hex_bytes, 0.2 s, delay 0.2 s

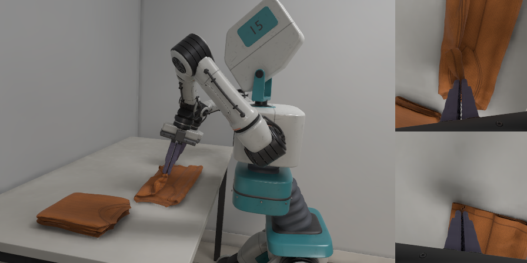R -82 385 1357, -39 92 8, 90 40 -18, 2. L -90 343 1038, -27 96 -4, 95 27 13, 4. Base. Camera 1213, 1 18 98, 100 -6 0

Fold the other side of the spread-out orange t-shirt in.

80284182C869802801F667D889589C83C7B772BFFF800800800
